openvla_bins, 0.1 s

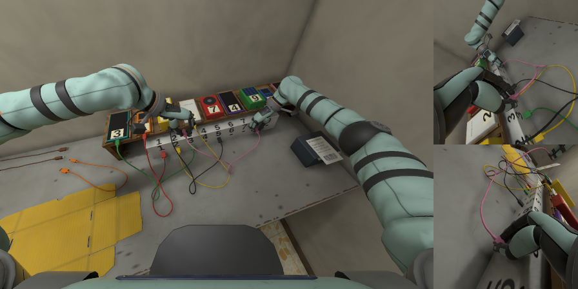R 182 -68 656, 0 59 81, -95 25 -18, 10, tips 15 28 104, 15 51 105, 6 50 106. L -100 -38 459, 0 58 81, -92 32 -22, 8, tips 13 -28 105, 20 -48 105, 5 -48 105. Base. Head 0 48. Camera 534, 0 -59 -81

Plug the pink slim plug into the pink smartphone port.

128 128 128 128 128 128 1 128 119 130 127 133 129 128 133 130 128 128 128 128 128 128 0 128 128 128 128 128 128 128 128 128 128 128 128 128 128
